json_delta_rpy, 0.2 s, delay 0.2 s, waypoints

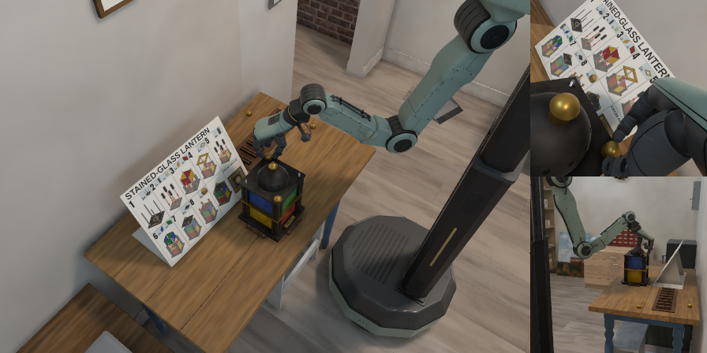R 492 350 221, 0 0 -100, 87 48 0, 12, tips 19 34 149, 21 77 151, 9 53 84, -13 50 75. Base. Camera -16 1113 1285, 34 -51 -79, -82 -57 1

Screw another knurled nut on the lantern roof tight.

{"arm": {"position": {"x": 0.1, "y": 0.1, "z": -0.2}, "rotation": {"roll": 0.0, "pitch": 0.0, "yaw": -0.1}, "grip": 0.06, "thumb": {"thumb_x": -15.9, "thumb_y": 4.7, "thumb_z": 0.0}, "index": {"index_x": 16.0, "index_y": -4.0, "index_z": 0.0}, "middle": {"middle_x": 0.0, "middle_y": -0.1, "middle_z": 0.0}, "ring": {"ring_x": 0.0, "ring_y": 0.0, "ring_z": -0.2}}}
